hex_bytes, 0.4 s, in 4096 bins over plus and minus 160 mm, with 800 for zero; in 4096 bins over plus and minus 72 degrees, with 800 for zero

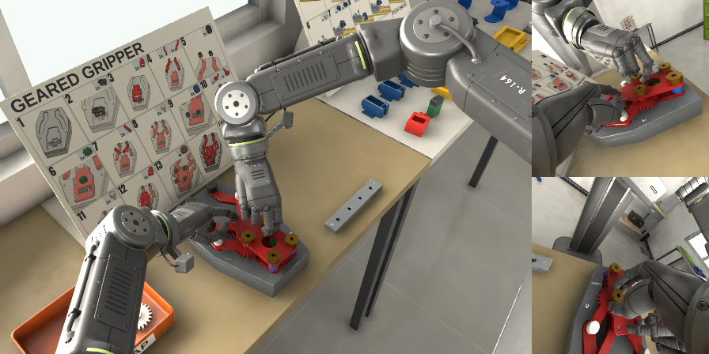R 9 625 502, 0 100 0, 31 0 -95, 19, tips 13 23 104, 20 55 106, 6 55 105, -9 33 56, -18 33 50. L -75 648 470, 33 94 9, -40 22 -89, 0, tips 28 -65 79, 24 -93 102, 5 -34 54, -8 -31 49, -19 -31 46. Base. Camera 701, 1 72 69, 100 -1 0

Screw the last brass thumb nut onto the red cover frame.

80A80380680280BC50F9E8078517E87F57DC7F57FA7F47F18017FF7D47FD8017E7800800800800800800FFF8008008007FD8117FA800800800800800800800800800800800800
